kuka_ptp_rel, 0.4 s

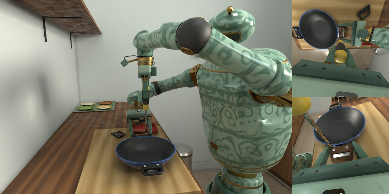R joints 74 54 -75 115 -89 49 -55, 468 -73 70, 5 82 -57, 100 -7 -1, 71. L joints 131 1 -95 84 -95 107 29, 446 -64 243, -2 -1 -100, -32 -95 2, 29. Torso joints 222. Base. Camera 621 698 384, -22 -96 -19, -97 22 -1

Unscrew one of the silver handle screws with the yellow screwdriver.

R: GRIP(61.3)
L: PTP_REL {A1 0.63, A2 0.14, A3 -1.31, A4 -0.37, A5 1.41, A6 -0.91, A7 -49.90}
L: GRIP(0.2)
